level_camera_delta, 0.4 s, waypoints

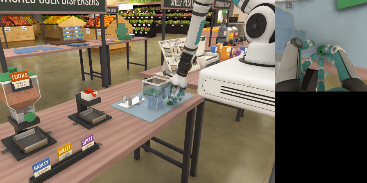R 189 445 1046, -30 95 1, 95 31 -4, 46, tips 0 -43 147, 17 -6 147, 15 20 146, -15 20 146, -17 -6 147. Base. Camera 480, 0 36 93, 100 1 0

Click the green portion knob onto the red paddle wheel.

R500512500500500500501t500499500i500500500m500500500r500500500l500500500
